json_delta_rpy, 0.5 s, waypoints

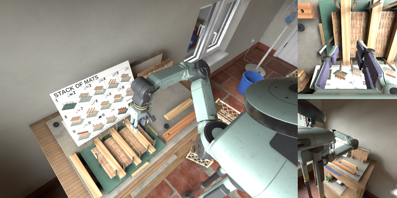R 514 174 164, -2 2 -100, 0 100 2, 42. Base. Camera 190 498 891, 43 -49 -76, -66 -75 11

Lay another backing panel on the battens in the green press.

{"arm": {"position": {"x": 81.9, "y": -22.7, "z": 36.4}, "rotation": {"roll": 10.4, "pitch": 25.1, "yaw": -11.7}, "grip": 0.18}, "base": {"forward": 0.0, "left": -0.1, "turn_left": 0.0}}
